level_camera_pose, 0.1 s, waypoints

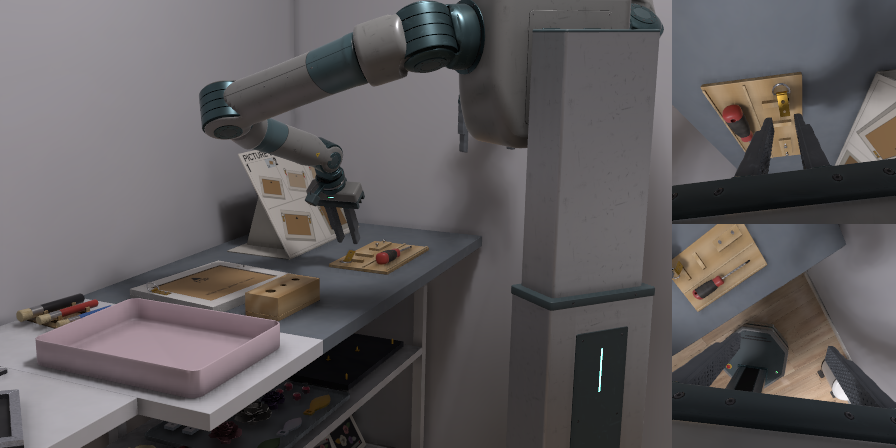R 379 284 2237, 0 100 0, 91 0 40, 128. L 31 508 2184, 23 86 46, -90 1 43, 31. Base. Camera 580, 0 21 98, 100 0 0
R595571809500600500591500540128 L508627796523586546410501543031 B500500500

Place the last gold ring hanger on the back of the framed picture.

L508628796523586547410500543031
